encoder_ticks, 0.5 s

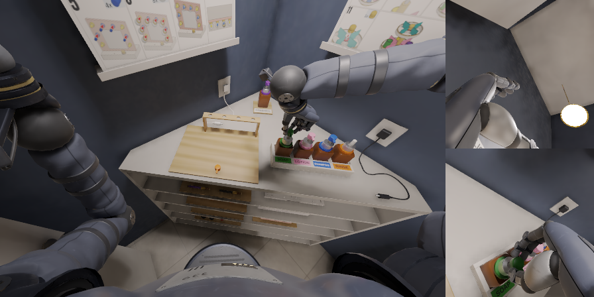R joints 121 39 -122 116 -98 98 -42, 487 -249 1027, 0 0 -100, 37 -93 0, 17, tips 15 29 124, 24 59 125, 6 63 125, -10 43 56, -22 41 51. L joints 30 12 8 141 -30 1 112, 344 219 1435, 32 -63 70, 20 -68 -71, 96, tips 15 12 123, 21 -106 124, 4 -106 125, -13 -107 122, -28 -104 102. Torso joints 689. Camera 125 -3 1394, 62 -3 -78, -4 -100 0
3428,2497,661,3373,934,3164,1570,17,15,29,124,24,59,125,6,63,125,-10,43,56,-22,41,51,2391,2188,2135,3649,1706,2063,3318,96,15,12,123,21,-106,124,4,-106,125,-13,-107,122,-28,-104,102,689

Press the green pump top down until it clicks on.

3427,2497,660,3373,933,3163,1571,32,15,23,124,24,70,126,6,71,125,-10,40,64,-21,39,57,2392,2188,2135,3649,1706,2063,3318,96,15,12,123,21,-106,124,4,-106,125,-13,-107,122,-28,-104,102,689
